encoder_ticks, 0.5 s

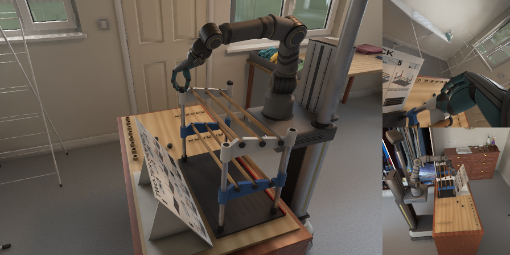R joints -63 24 -62 82 -8 62 55, 539 50 365, 1 1 -100, 71 -71 0, 18, tips 13 26 105, 19 55 104, 3 57 103. Torso joints 588. Base. Camera 759 866 704, -25 -82 -51, -95 31 -2
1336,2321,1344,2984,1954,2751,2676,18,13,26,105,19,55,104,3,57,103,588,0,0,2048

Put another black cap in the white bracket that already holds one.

1336,2322,1345,2986,1954,2749,2677,3,13,30,104,19,54,103,3,55,102,588,0,0,2048
